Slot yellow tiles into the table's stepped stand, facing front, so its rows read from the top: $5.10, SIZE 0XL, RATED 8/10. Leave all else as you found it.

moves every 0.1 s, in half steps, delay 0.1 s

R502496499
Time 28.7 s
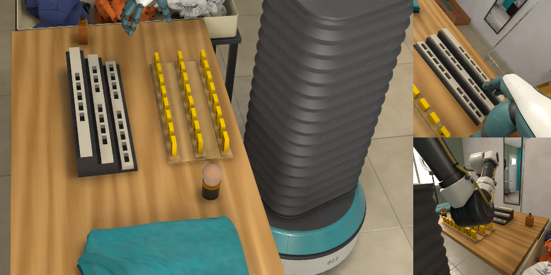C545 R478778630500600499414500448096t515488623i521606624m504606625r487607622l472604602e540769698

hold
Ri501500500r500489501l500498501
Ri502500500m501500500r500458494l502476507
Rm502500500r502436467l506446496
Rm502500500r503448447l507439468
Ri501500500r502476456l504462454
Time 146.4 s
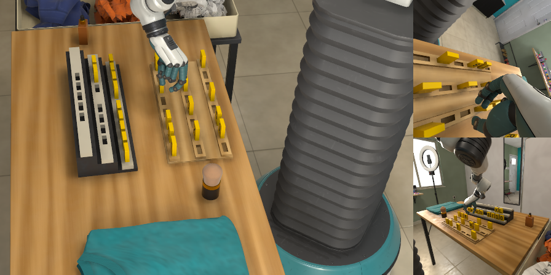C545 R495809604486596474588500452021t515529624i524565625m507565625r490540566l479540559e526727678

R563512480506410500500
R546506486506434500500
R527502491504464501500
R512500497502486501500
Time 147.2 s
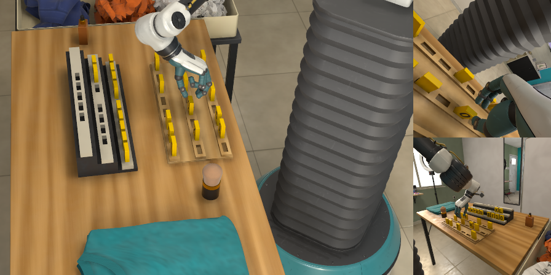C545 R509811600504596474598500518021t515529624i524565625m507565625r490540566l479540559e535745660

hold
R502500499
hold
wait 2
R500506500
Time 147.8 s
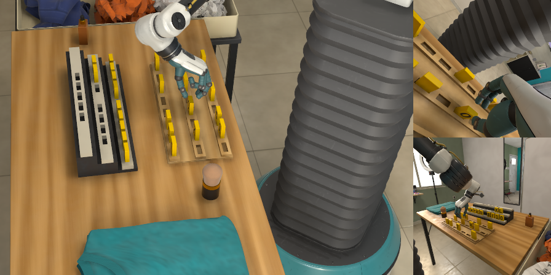C545 R509812600504597474598500518021t515529624i524565625m507565625r490540566l479540559e535746660

R500518500502498499500t500505500i500495500m500495500
R501524498
R501526498i500495500m500495500
R501518498t500504500i500495500m500494500
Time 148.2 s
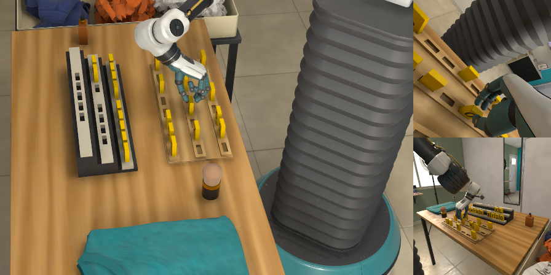C545 R509816600505597475598500519013t515533624i524561625m507561625r490540566l479540559e536748657

R502510499t500504500i500495500m500495500
R502504499t500502500i500494500m500494500
Rt500503499i499498499m500498499
R502498499t501509497i499497498m499497498r500500499l500500499
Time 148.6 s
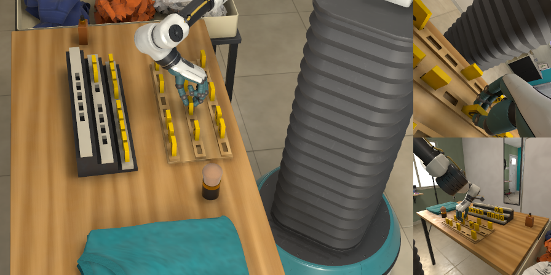C545 R509818600505597475598500519008t515533625i524557626m507556626r490540566l479540559e537749655

Rt502515495i499496498m499496497r500500497l500500497
R502496499i499495498m499494497
R502488499i499493498r500500497
R502480499m500493497r500500497l501501498
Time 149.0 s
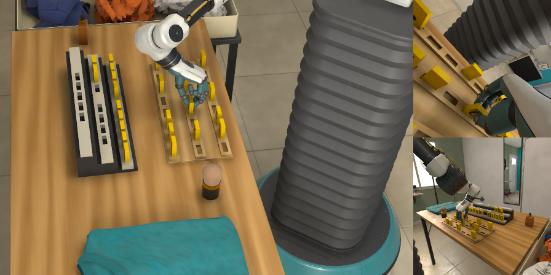C545 R509818600505597475598500518006t515536624i524558625m506557626r490540563l478540557e538749655

R502468499l501501498
R498458501500506500500t501513496r500500497l501501498
R484462502500524500500
R470470504500546500500r500501497l500500498
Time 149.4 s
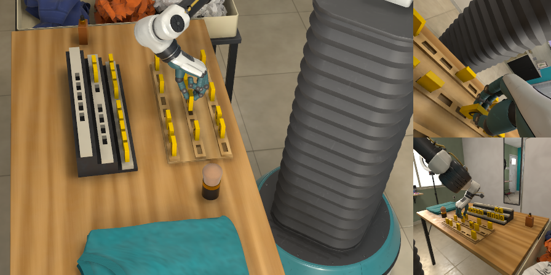C545 R508813600504597475599500517006t515535624i524557626m507557626r490540560l479541555e535746659

R451472509498576501500
R434466509498598501500
R428464508498606501500r500501498l500501498
R429466506498604501500
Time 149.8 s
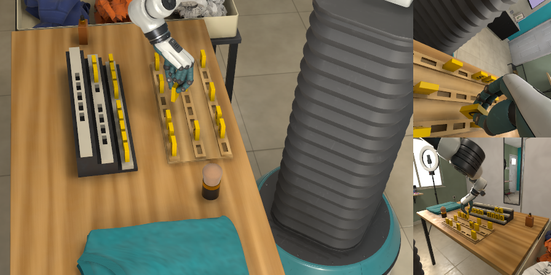C545 R496806601489597477591500459006t515535624i524557626m507557626r490541558l479541553e528733672

R437468506498594501500
R445472504498580501500r499501499
R449476503500574500500
R455480501500564500500
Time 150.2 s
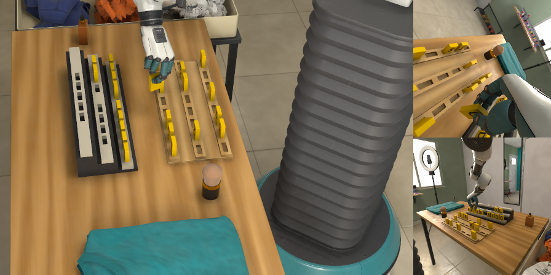C545 R483801603478597488549500413006t515535624i524557626m507557626r490542556l478542551e521712682

R465482501499554502500
R469484502499546502500
R471484501500544500500
R471482499500548500500
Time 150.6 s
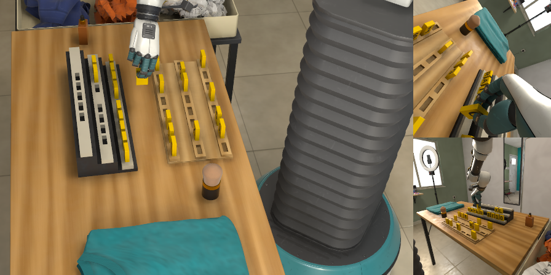C545 R474798604475597497513500401006t515535624i524557626m507557626r490542556l478542551e519705684

R469482500500550500500
R467482500499550502500
R459480502501558502500
R443476504500578500500
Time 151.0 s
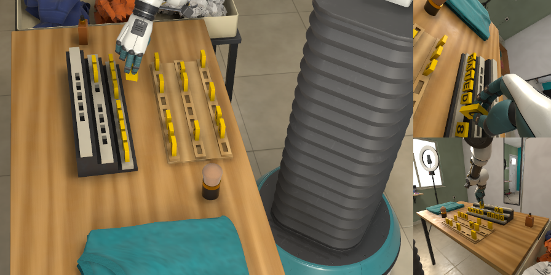C545 R467795605475597506477500403006t515535624i524557626m507557626r490542556l478542551e522711686

R429478506500596500500
R427496506501598502500
R435520504501590502500
R443546504500580500500
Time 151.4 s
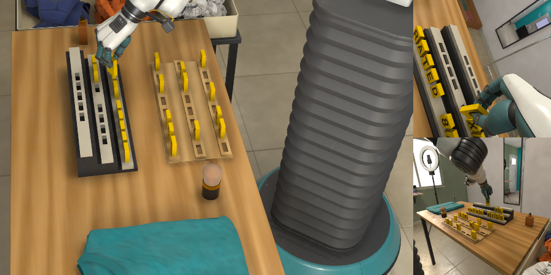C545 R453793607484597519423500436006t515535624i524557626m507557626r490542556l478542551e529731677

R453558502500570500500
R469548500502546499500
R485530500502526501500
hold
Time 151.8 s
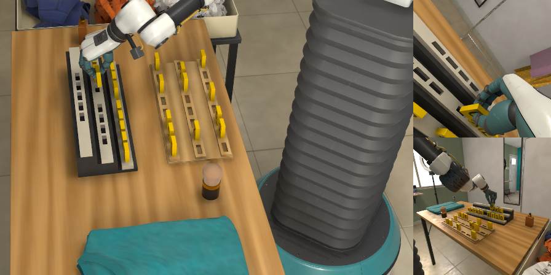C545 R444803607495597524403501474006t515535624i524557626m507557626r490542556l478542551e534747653

R501502502
hold
hold
Rt503513496r500501500
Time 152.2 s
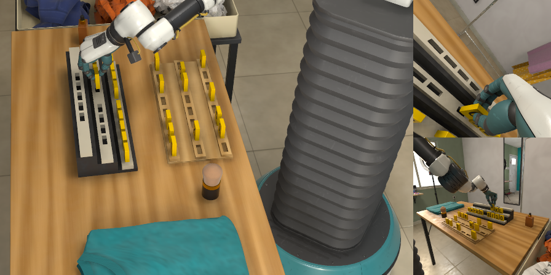C545 R444804607494597525403500476006t515535624i524557626m507557626r490542556l478542551e534748650

R502500499499502502500
R502506501499504504500
R504508501499504504500
R502506501
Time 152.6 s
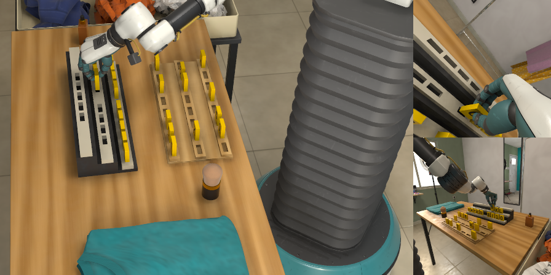C545 R444806607493597524402499478006t516535624i524557626m507556626r490543556l478542551e535748650

R502504499
R502504499
R502506499
R502506499
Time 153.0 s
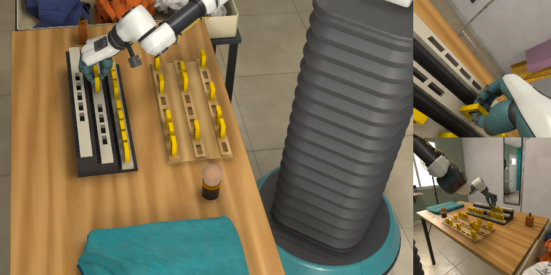C545 R444807607493597524402498479006t516535624i524557626m507556626r490543556l478542551e536749649

R502506499
R502506499
R502506499
hold
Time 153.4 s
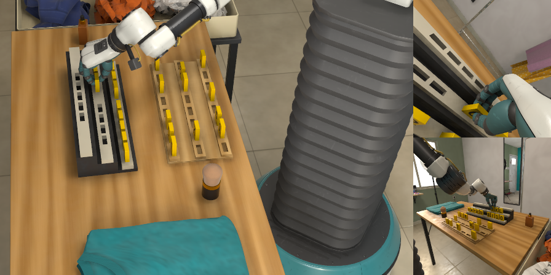C545 R444810607493597524402498479006t516535624i524557626m507556626r490543556l478542551e536749648

hold
hold
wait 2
R502494501
hold
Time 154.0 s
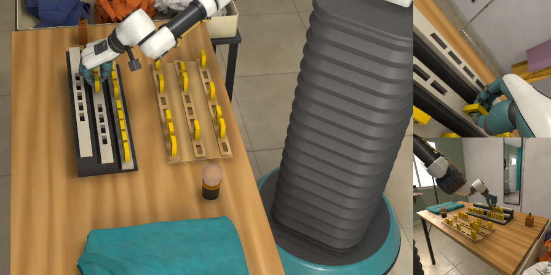C545 R444810607493597524402498479006t516535624i524557626m507556626r490543556l478542551e536749648

Rt501513496i498493497
hold
hold
Rt501507498i499496499m499496498
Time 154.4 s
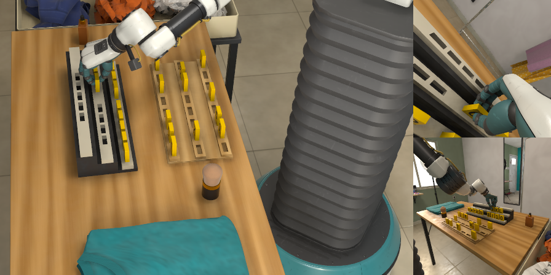C545 R444810608493597524402498479006t515535624i524557625m507556626r490543556l478542551e536749648

R502498499t500501500i500499500m500499500
Rt500498500i500502500m500502500
Rt500496500i500504500m500504500
R502494499t501496500i500505500m500505500
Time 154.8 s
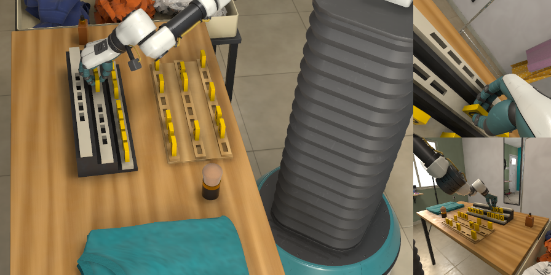C545 R444810607493597524402498479010t515533625i524558625m507558626r490543556l478542551e536749648

R502492499i500505500m500505500
R502486499t500499500i500503500r500500503l500500503
R504476501t499498500i500503500m500503500r500498506l500499503
R506456500500496500500r500499504l501498506
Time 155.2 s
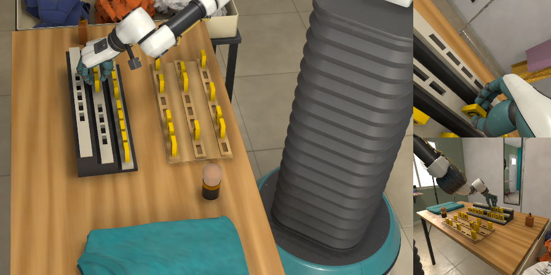C545 R444808607493597524402498479018t516530625i524563625m507563626r490543558l478542552e536749648

R509438502500486500500r500498505l501499503
R518442508500464500500r500499504l500500503
R532462510502444499500r500498503l500500502
R543488514502424499500r500500502
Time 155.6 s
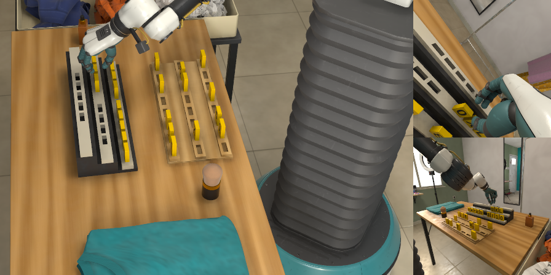C545 R446798608488597523408498462021t515529625i524565625m507565626r490541564l478540557e534745659

R549504514500412500500r500500502
R549510514499410498500l500500501
R546510511499416498500
R538510511499428498500
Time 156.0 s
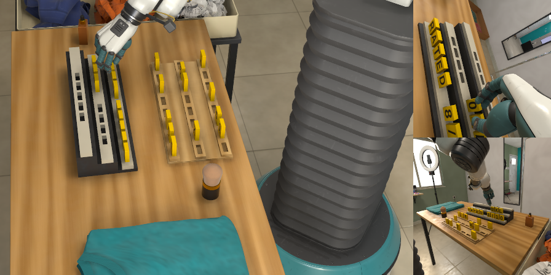C545 R455799611477597513446499416021t515528625i524565625m507565626r490540566l478540559e530729681

R529508509500442500500l501499501
R522504507500454500500
R522502507500458500500
R522502507500460500500
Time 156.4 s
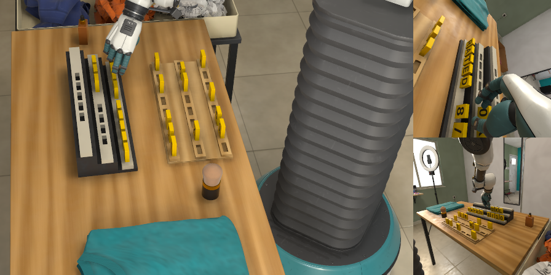C545 R460801613474597504480499402021t515528625i524565625m507565626r490540566l479539560e524715685

R522504507500462500500
R522504507501462498500
R524504506501458498500
R528504505500448500500
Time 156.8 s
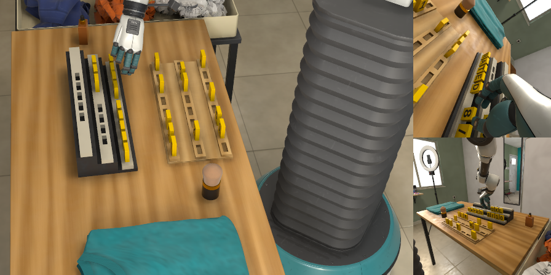C545 R464803614474597496512499401021t515528625i524565625m507565626r490540566l479539560e520708683

R533506506500440500500
R535508509500430500500
R543512514502416499500
R548514517502402499500
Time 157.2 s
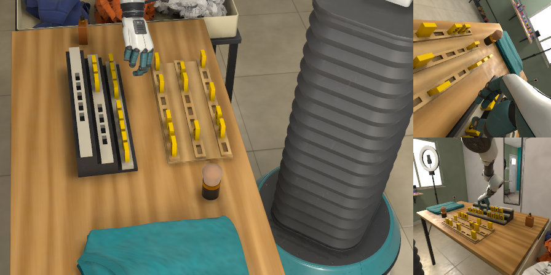C545 R471805616478596485554499416021t515528625i524565625m507565626r490540566l479539560e520713681

R552516516502392499500
R553518515502388499500
R551518514502394501500
R545514513502406501500
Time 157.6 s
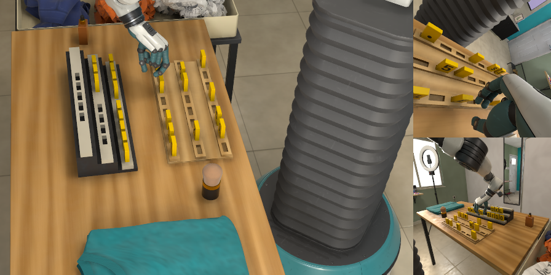C545 R482809619494596474597499477021t515528625i524565625m507565626r490540566l479539560e523728670

R532508510502436501500
R518504506502464501500
R509500502502486501500
hold
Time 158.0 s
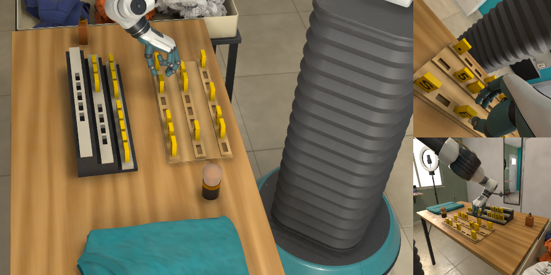C545 R487811621505596474598500518021t515528625i524565625m507565626r490540566l479539560e525735662

hold
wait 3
R502498499
hold
hold
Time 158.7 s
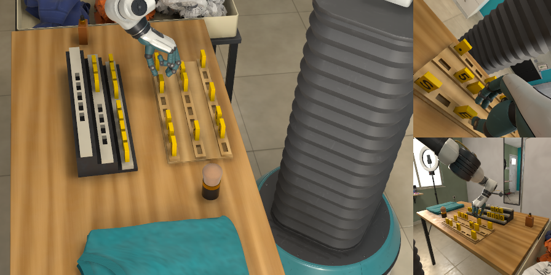C545 R487811621504597474598500518021t515528625i524565625m507565626r490540566l479539560e526736662

hold
R502506499500498500500
R504518499t500506500i500495500m500494500
R504524499
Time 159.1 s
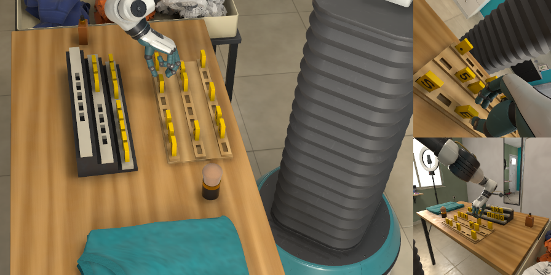C545 R487813621505597474598500519021t515529625i524565625m507565626r490540566l479539560e526736661

R502524499t500506500i500494500m500494500
R502518499t500505500i500494500m500493500
R504510499t500505500i500494500m500494500
R502504499t500500499m499498499
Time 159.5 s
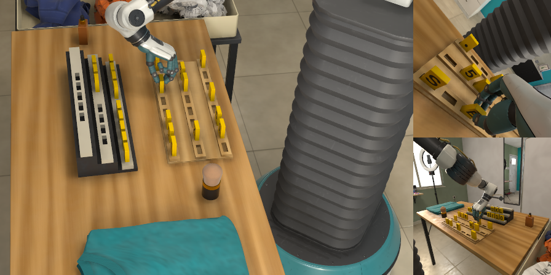C545 R487818621505597474598500519008t515534625i524558626m507557627r490540566l479539560e527740656

R502500501502500499500t501507498i499498499m499497498r500500499l500500499
Rt501513496i498497498m499495497r500500497l500500498
Rt502517495i498495498m500494497l501500497
Rt502515495i499494498r500500497
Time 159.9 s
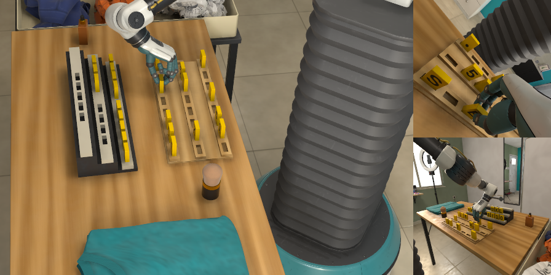C545 R488819621505597475598500519007t515535625i524557626m506556626r490540565l479539559e527740655

R504488499i499493497m500493496r500500497l501501497
R504480499i499492497r500500497
R502468499r500500497l500500498
R500460500500502500500m499492497r500500497l500500498
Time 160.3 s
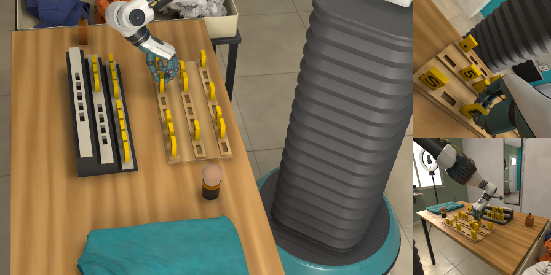C545 R488817621505597475598500519006t515536624i524557625m507557625r490540561l479540555e527739657

R494464493498516501500
R488474487498534501500i498493498r500501497l500501498
R477478477500562500500
R467478469500588500500
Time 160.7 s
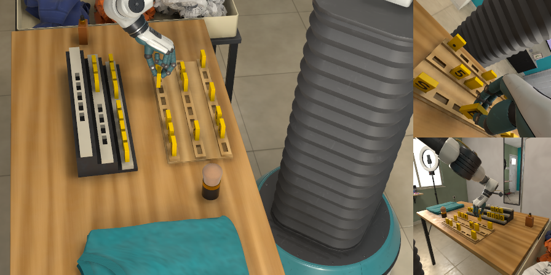C545 R485810619500597474600500502006t515536624i524557626m507556626r490540558l479540553e525735662

R459476463500602500500r500501499l500501499
R457474460498608501500
R460474459498604501500
R463476462498598501500t501514495r499501499
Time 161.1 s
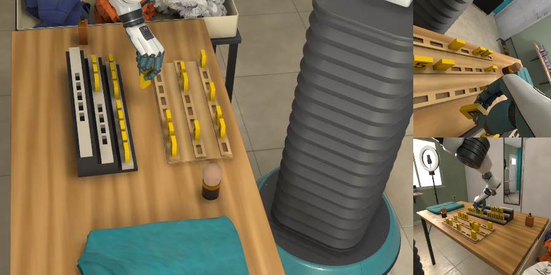C545 R476806611484597481576500435006t515536624i524557626m507556626r490542557l478541552e522725673

R466480465498586501500
R472484470499570502500
R475486474499562502500
R477484475499558502500
